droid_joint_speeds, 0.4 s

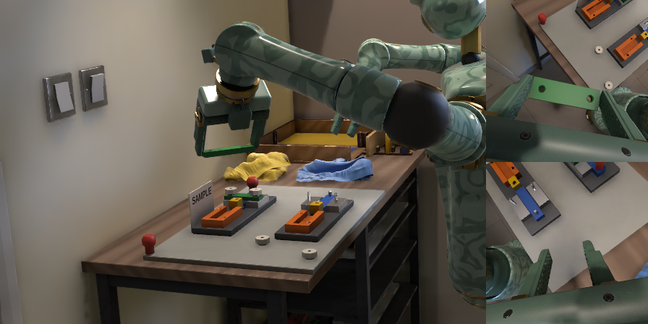R joints 131 79 -104 124 -88 76 -43, 453 -250 1018, 25 52 -82, 91 -42 1, 42. L joints 24 105 10 102 -78 92 -60, 461 404 1123, 38 -44 -81, -76 -66 0, 88. Torso joints 230. Base. Camera -116 1630 1394, 40 -89 -22, -92 -40 -7

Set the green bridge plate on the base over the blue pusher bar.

[0.01, 0.00, 0.01, 0.00, 0.00, 0.01, 0.00, 0.62, -0.02, 0.25, -0.11, -0.16, 0.35, 0.27, -0.80, 0.29, -0.003, 0.000, 0.000, 0.000]
